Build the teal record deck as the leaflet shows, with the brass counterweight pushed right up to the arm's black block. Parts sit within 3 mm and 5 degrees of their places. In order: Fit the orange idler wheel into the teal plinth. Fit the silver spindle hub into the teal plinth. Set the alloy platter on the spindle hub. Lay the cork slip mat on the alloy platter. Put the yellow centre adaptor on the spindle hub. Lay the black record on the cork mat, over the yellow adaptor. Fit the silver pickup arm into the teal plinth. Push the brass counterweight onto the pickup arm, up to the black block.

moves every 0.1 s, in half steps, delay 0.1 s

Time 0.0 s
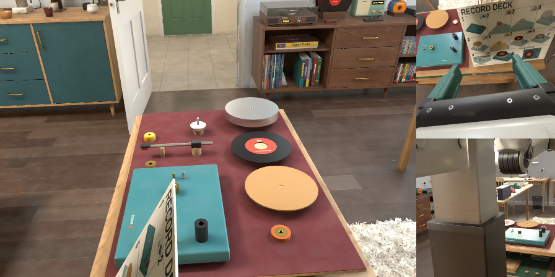C531 R423556313575566507514495401094e442480349

hold
B501502500
B504508500
B508517500
B511525500
B515532500
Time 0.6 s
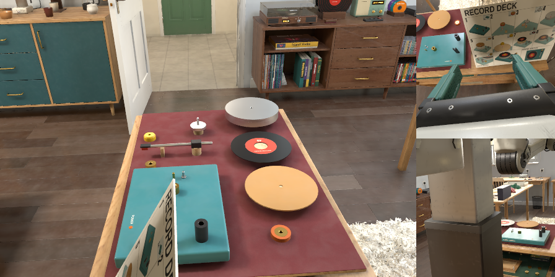C531 R425556318575566507514495401094e443480353

B518539500
B521546500
B523551500
B526555500
B527559500
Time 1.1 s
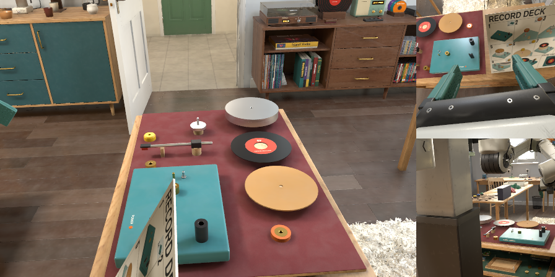C531 R435556343575566507514495401094e452480376

B528561500
B529562500
B529562500
B528562500
B527559500
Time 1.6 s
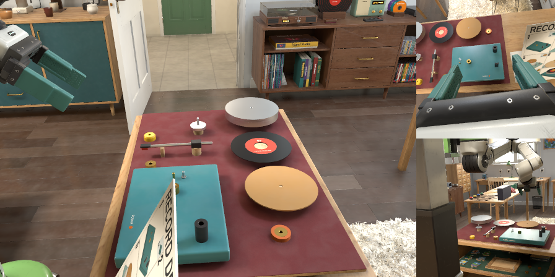C531 R449556378575566507514495401094e466480410

B525555500
B523551500
B521546500
B519540500
B515532500
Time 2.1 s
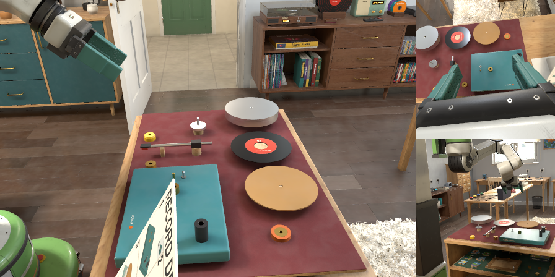C531 R461556409575566507514495401094e480480445

B511525500
B508517500
B504508500
hold
hold
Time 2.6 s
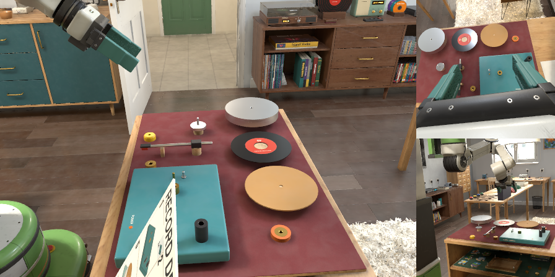C531 R464556417575566507514495401094e483480453

hold
R504504498500500500462
R525524485500502502500e494482498
R553548471500506502500e496486504
R568562465502508502500e505508512
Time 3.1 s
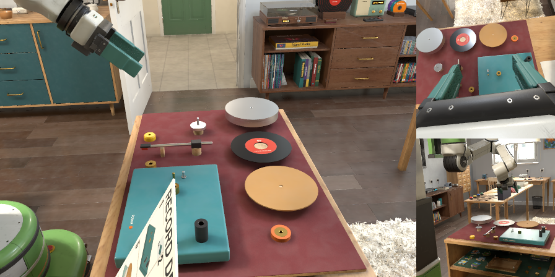C531 R468559415574566507513495401094e482479452

R572570463502508504500e511530518
R574570460500508504500e511540516
R574570460500508504500e513550519
R574570460500508504500
R574572460500508504500
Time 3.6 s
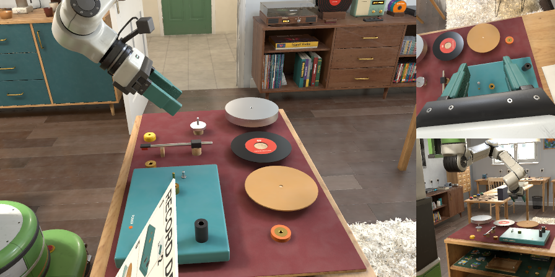C531 R487578405573569503506497400058e485487456

R574570460500508504500
R574570458500508504500
R574570458500508504500
R572570459500508504500
R572570461500508504500
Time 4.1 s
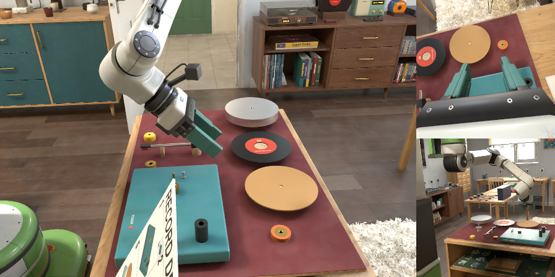C531 R507596394571571499500499400056e486499455

R572570461500508504500e497548478
R574572460500508504500e492552468
R574570458500508504500
R572570459500508504500
R568570463500508504500
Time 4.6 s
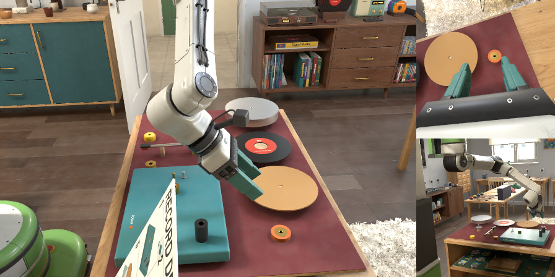C531 R526615384568573495493500400056e485513448

R553558471500506502500
R533542484
R514522493500502500500
R504508496
hold
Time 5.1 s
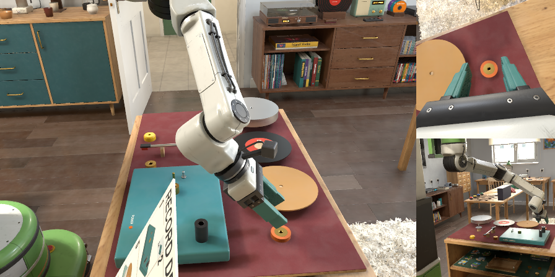C531 R536626379567574493490500401056e481526442

hold
R498500500
hold
R500502500
R502518500
R504534498
R508544498
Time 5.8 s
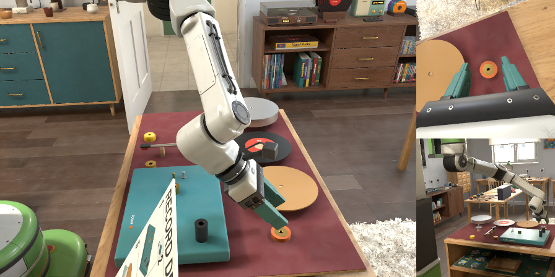C531 R537628379567574493490500401056e480527441

R512542497500500500460
R512538497500500500460
R510528500500500500460
R506514500
R502502500498500500460
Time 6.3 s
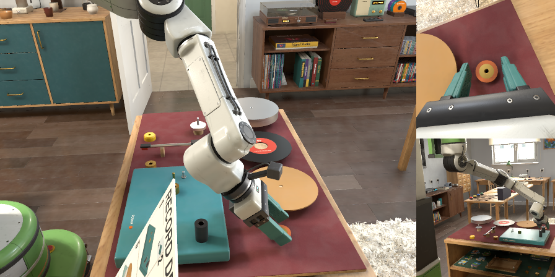C531 R539638378567574494490500401053e476537437

R500498500498500500460
R500498500500500500490
R500500500500500500490
R500500500500500500490
hold
hold
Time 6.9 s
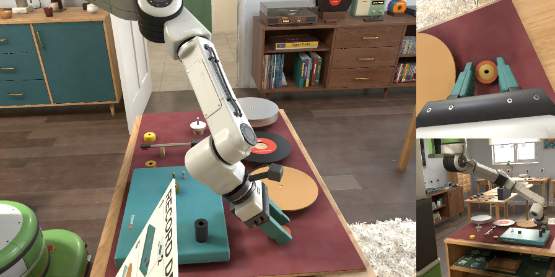C531 R540639378567574493490500401041e476537437

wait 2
R498476502e512474503
R492452506
R473444521500498500500
R446454541500494500500
R429466555500492500500
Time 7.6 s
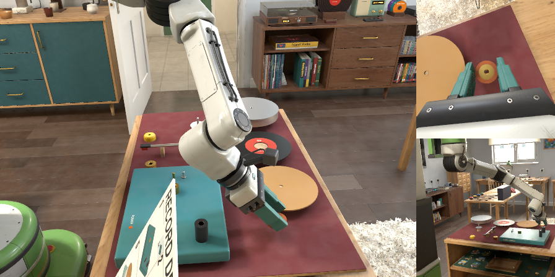C531 R536630381567574493491499400041e480529441

R419476562502492500500
R415484566502492500500e514472543
R413486566500492500500e510478536
R413486566500492500500
R413484566500492500500
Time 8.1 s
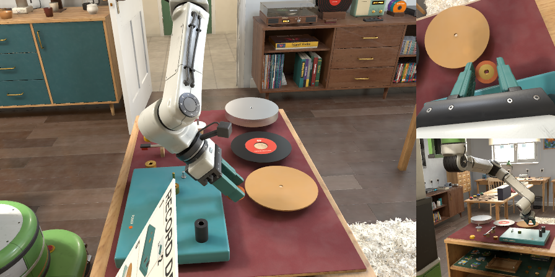C531 R514624398567574498497499400041e485520454

R413486566502492500500
R413484564502490500500
R415484564500490500500
R421488560500492500500e501504520
R444506545
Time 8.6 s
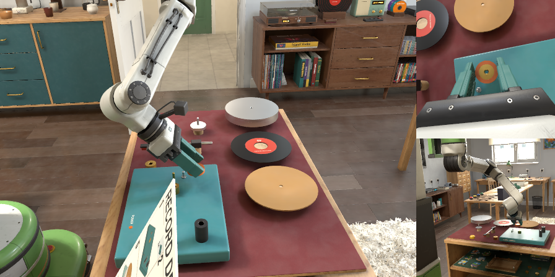C531 R490620416567574503505499400041e486519464

R469518523
R486518509500498500500
hold
hold
hold
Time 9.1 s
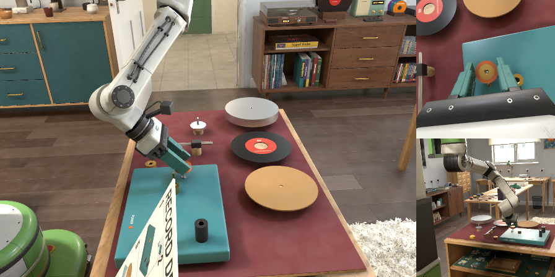C531 R486623419567574504507500400041e485522464

R500508502500500502500
R500516502
R500518502502500502500
R500516500
R500516500
R500516500
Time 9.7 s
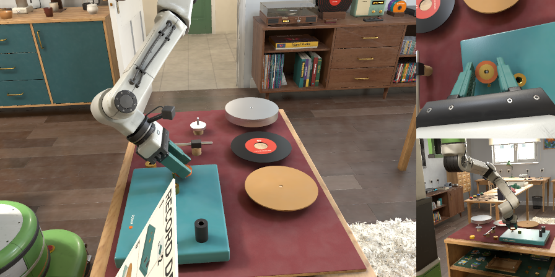C531 R486626420566575505507501400041e485524464

R500510500
R500504500
hold
hold
R500500500500500500512
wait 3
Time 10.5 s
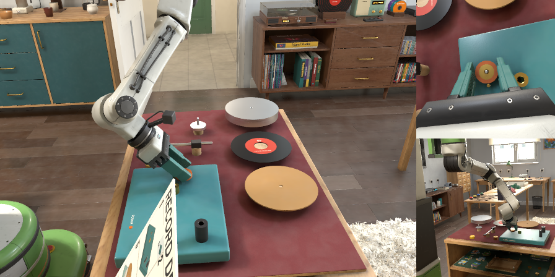C531 R486629420566575505507501400041e484526464

hold
hold
hold
hold
R496474500
R492452506500500500513
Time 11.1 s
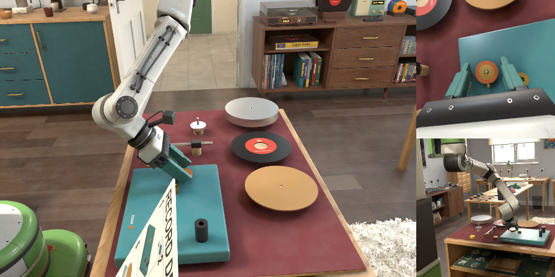C531 R486627420566575505507501400053e485525464

R494448534500498500500
R495460568498494502500e507456554
R501480596498492504500e498472592
R503498610500492504500e488492623
R505506616500492504500e469510648
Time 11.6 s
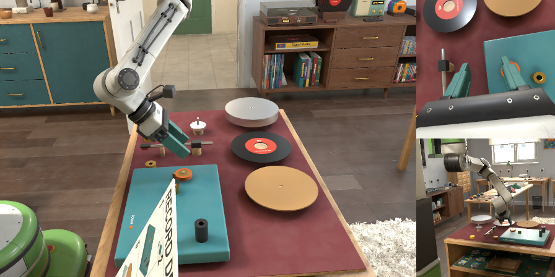C531 R485619435565576507511500401061e486517475

R505506616500492504500e453510656
R507504616498492504500e439502651
R505506614498492504500e425500648
R505506614500492504500e409502645
R505506614500492504500e402496629
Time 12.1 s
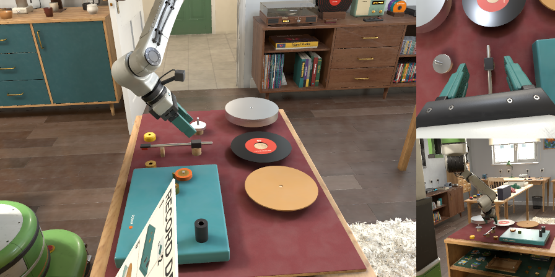C531 R487621465561579511518500402066e473518515

R507504614498492502500e397488613
R507506608498492502500e393494599
R506514582e407510573
R508518552500498502500e436520541
R505512524e467516518
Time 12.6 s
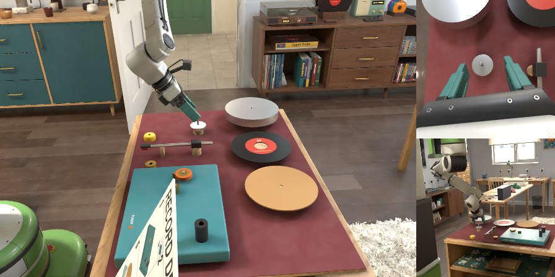C531 R488623491558580514523500403066e446518542

R502504508e490506504
hold
hold
hold
R504514502
R510530502
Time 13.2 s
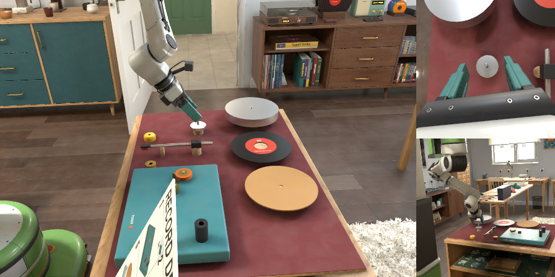C531 R489624493558580514524500403066e442520545

R514540503
R512538503500500500460
R510532502500500500460
R508524502500500500460
R504514502
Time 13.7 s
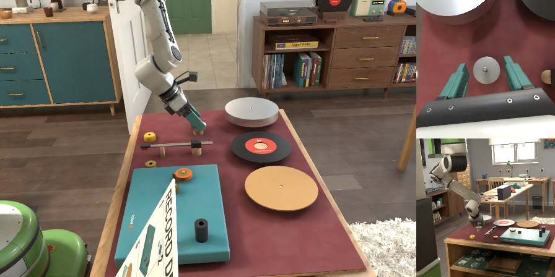C531 R492633494558580514524500403066e444526542

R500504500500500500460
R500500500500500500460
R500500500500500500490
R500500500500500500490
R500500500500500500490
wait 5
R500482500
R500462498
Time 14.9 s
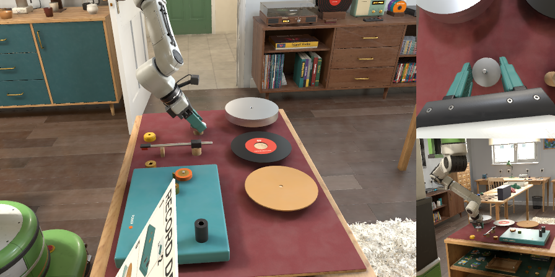C531 R493635494558580514524500403050e444527542

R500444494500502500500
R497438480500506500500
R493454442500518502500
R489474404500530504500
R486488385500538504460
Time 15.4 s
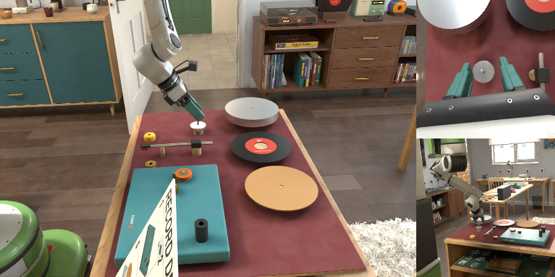C531 R492623488558581510518500402049e447518542

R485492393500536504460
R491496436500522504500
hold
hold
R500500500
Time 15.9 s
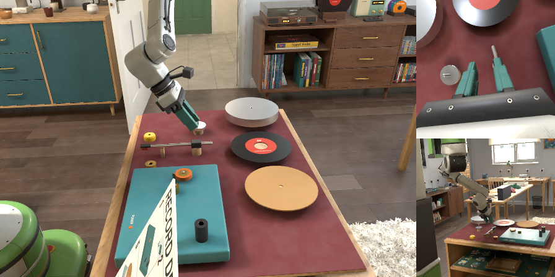C531 R489621468556583497495501400027e457518533

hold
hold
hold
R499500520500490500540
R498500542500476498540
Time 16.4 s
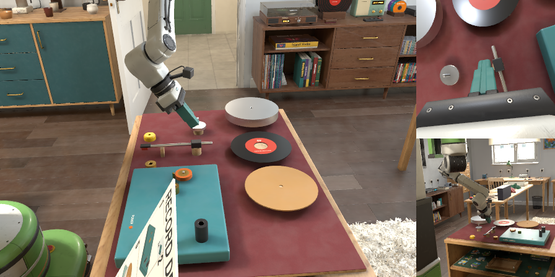C531 R490621468556583497495500400000e457518533

R497502564500464496540
R498502576502458496540
R498502580502456496540
R497504572500458496540
R499510554500470496540
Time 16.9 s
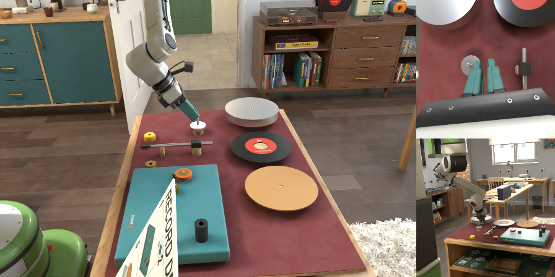C531 R489622484556581515525500403017e449521540

R502516534500482498540
R503514516502492500500
hold
R500500500500500500500
hold
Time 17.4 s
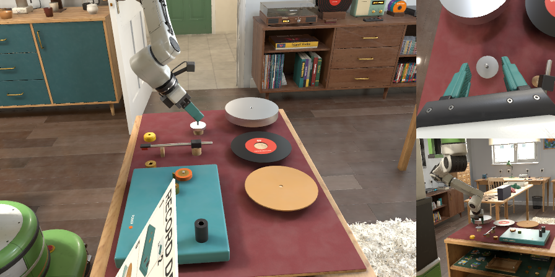C531 R489624493555580524540500408062e445524542

hold
R504514502
R508530504
R512538503
R512538503500500500460
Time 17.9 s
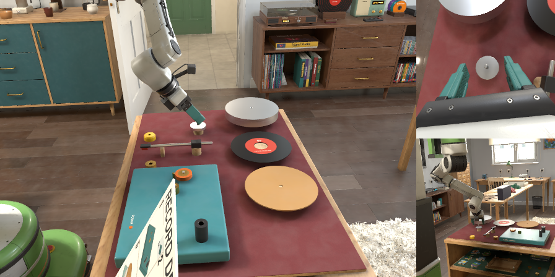C531 R490627493555580524540500408066e445526542

R508532506500500500460
R506524504500500500460
R504512502
hold
R498500500500500500460
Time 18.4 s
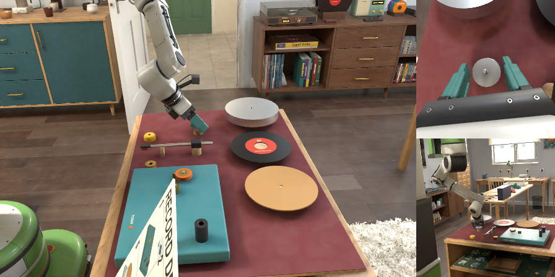C531 R493635494555580524540500408052e445531540

R498500500500500500490
R500500500500500500490
R500500500500500500490
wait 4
R500488500
R500476498
R500466498
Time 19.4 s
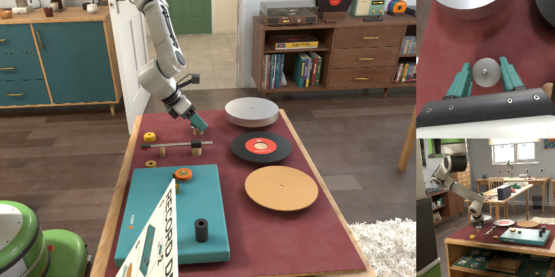C531 R493633494555580524540500408051e445530540

R498464496
R497456482500508502500
R496450462500516502500
R493462428500528504500
R487482400498538506500
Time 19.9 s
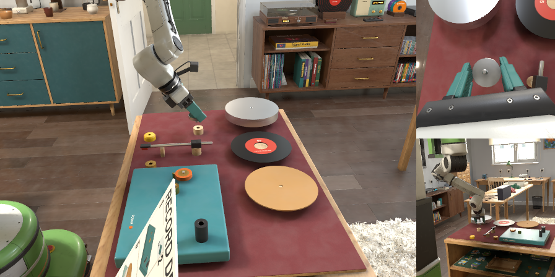C531 R492623488556581520533500406051e447522541

R486492385498544506500e552502455
R486492383498544506500e552504451
R486492383498544506500
R484492383498546504500
R485492385498546502500
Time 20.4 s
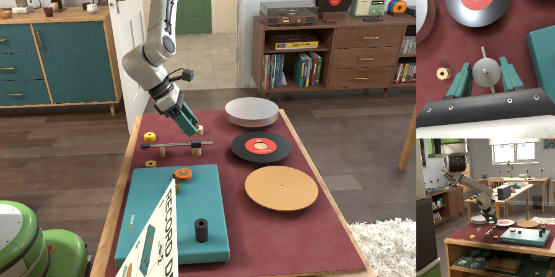C531 R488620459554584497494500400051e461522529

R485492385498546500500
R485492385498544498500
R484490383498544496500
R484490383498544496500
R485490387496544494500
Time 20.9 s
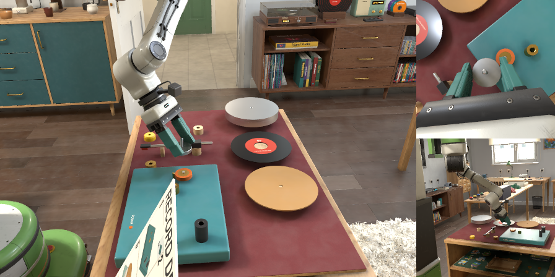C531 R484618428549583474454500411051e474521510

R485492393496542494500
R485494405496538496500
R489508432498528496500
R494518464498516498500
R497516486
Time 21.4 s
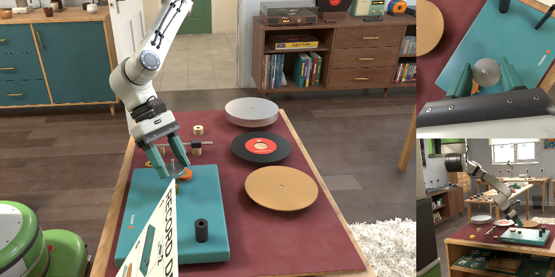C531 R481619404542580458429500430051e482520492

hold
hold
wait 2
R500510500e496514502
R500518500e496518502
R500520500e496518498
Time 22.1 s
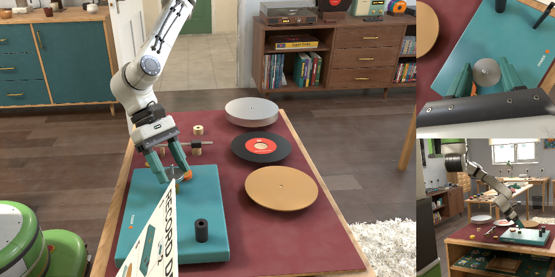C531 R481621403541580457428500431051e482523490

R500516500e498512498
R500518500e496516498
R500520500
hold
hold
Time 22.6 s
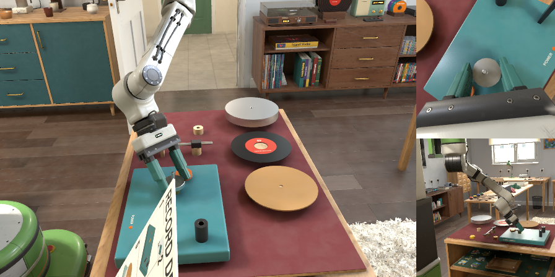C531 R481626403541580457428500431051e481527490

hold
R500502500502500500512
hold
hold
hold
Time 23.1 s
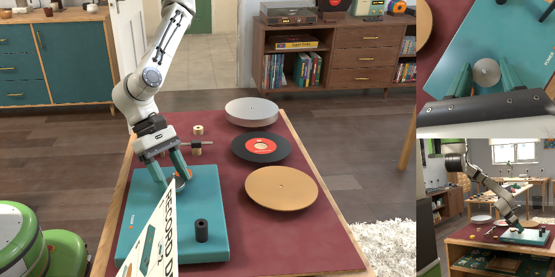C531 R481626403541580457428500431051e481527490

hold
hold
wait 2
R498474502
R496448508498498500518
R501438522498486500500
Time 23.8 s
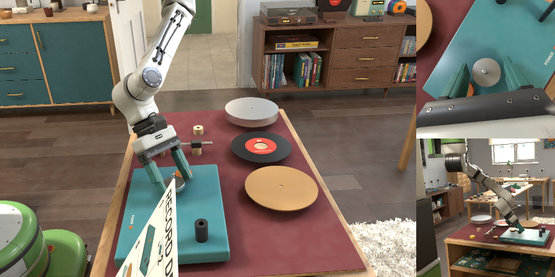C531 R481625403541581457428500431063e481526490

R508444538496470500500
R516458551492452502500
R523472561488442501500
R527488569484436499500
R530498575482434495500
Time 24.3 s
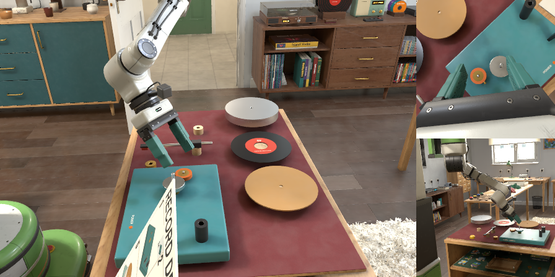C531 R484612414552579468453495412077e478525502

R532506577480432493500
R530510575480434491500
R530510577477434489500
R530510579475436485500
R530512579475438481500
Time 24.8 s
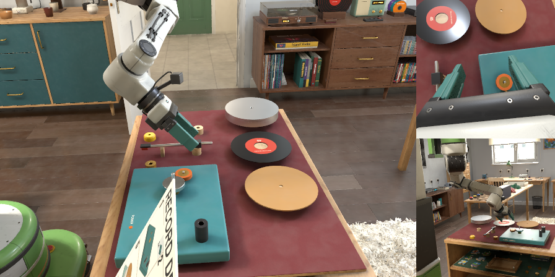C531 R492614434570571491510478403081e463541517

R528512577473438479500
R528510577471440477500
R528510579471442473500
R526510577471446471500
R526510577470448467500
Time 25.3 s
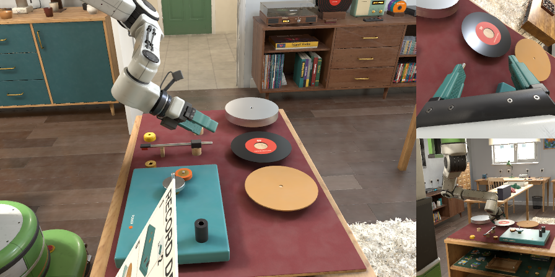C531 R500617457581556519553446435081e442558526

R526508577470448463500
R526508577468450461500
R526508577468454459500
R526508577468458455500
R523508571470460455500
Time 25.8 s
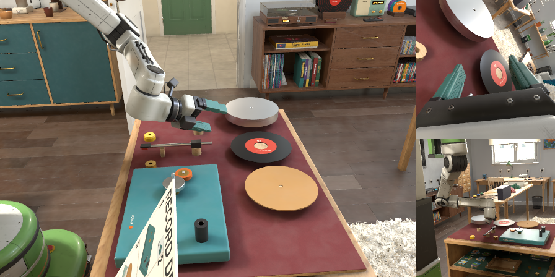C531 R506619475583538541551418475081e429567526

R521508567472464457500
R519508559476470463500
R516510551480476469500
R516518539487482481500
R517524527494490490500
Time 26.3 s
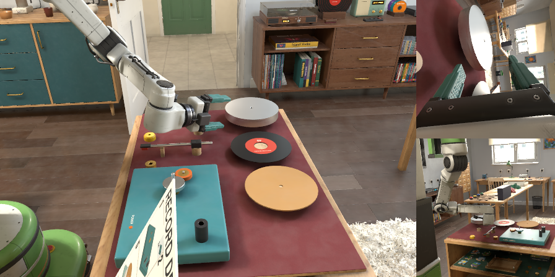C531 R512622492578521559520402508081e419576521

R513516513498496496500
R504506504
hold
hold
hold
R510502510
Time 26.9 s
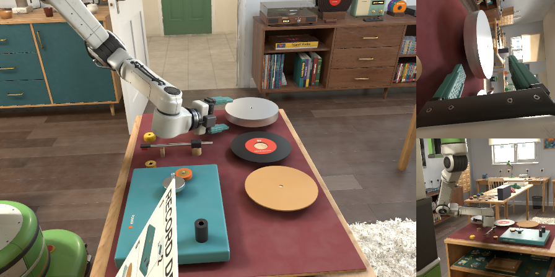C531 R514625496576519562515402512081e419577518

R521504517
R527506521
R527506521
R525506521
R523504519
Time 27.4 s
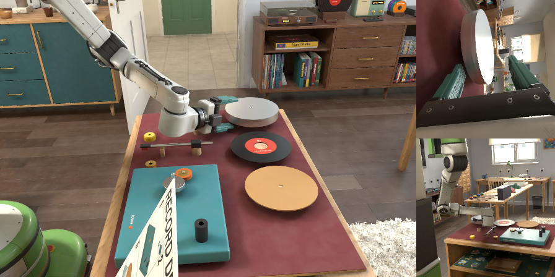C531 R520627500576519562515402512081e422577518

R513502511
R504500504
hold
R500500500500500500460
R500500500500500500460
R500500500500500500460
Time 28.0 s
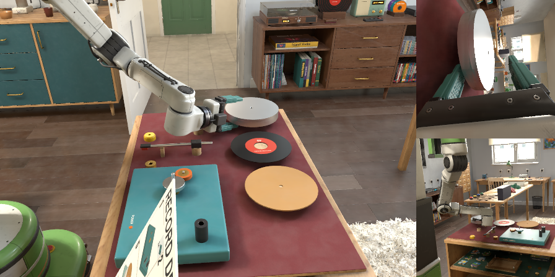C531 R523627503576519562515402512079e422576518

R498500500500500500460
R500498500500500500460
R500496502500500498460
R502496502500500498460
R500498500500500500460
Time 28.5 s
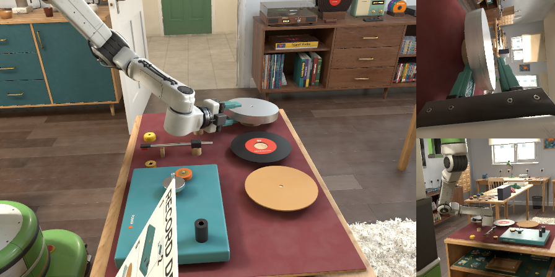C531 R522627502576519562515402512039e422576518

R500498500500500500466
hold
hold
R500500500
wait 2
R502492500494500508500
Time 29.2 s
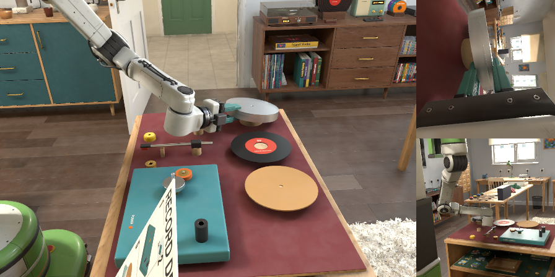C531 R523627502577519562514402512027e422576518

R502484502489500515500
R504476506483500521500
R506472508479500525500
R510468508477500529500
R512468509477500529500
